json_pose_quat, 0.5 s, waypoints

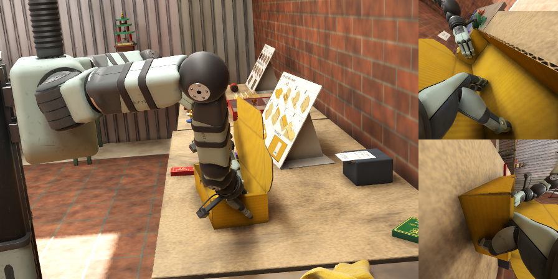R 465 -137 29, 57 -4 -82, 12 99 4, 6, tips 13 30 104, 18 48 104, 3 48 103, -10 49 101. L 490 84 12, 3 -3 -100, 3 100 -3, 81, tips 13 11 102, 18 -89 104, 3 -90 105, -10 -90 102. Base. Camera 56 -1273 537, 26 93 -25, 95 -29 -7
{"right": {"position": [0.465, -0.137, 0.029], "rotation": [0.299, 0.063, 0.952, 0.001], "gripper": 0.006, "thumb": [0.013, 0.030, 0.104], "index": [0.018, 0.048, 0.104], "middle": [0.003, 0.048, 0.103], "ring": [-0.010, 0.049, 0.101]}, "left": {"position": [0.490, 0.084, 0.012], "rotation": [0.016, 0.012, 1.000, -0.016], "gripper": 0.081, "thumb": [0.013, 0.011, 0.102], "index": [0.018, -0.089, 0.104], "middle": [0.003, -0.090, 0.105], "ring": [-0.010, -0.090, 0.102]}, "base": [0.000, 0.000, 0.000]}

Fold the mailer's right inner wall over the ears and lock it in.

{"right": {"position": [0.464, -0.141, 0.027], "rotation": [0.305, 0.050, 0.951, 0.033], "gripper": 0.000, "thumb": [0.018, 0.058, 0.089], "index": [0.017, 0.037, 0.099], "middle": [0.004, 0.042, 0.100], "ring": [-0.010, 0.048, 0.100]}, "left": {"position": [0.487, 0.089, -0.006], "rotation": [0.008, 0.018, 1.000, -0.018], "gripper": 0.073, "thumb": [0.010, 0.005, 0.103], "middle": [0.006, -0.081, 0.107]}, "base": [0.000, 0.000, -0.001]}
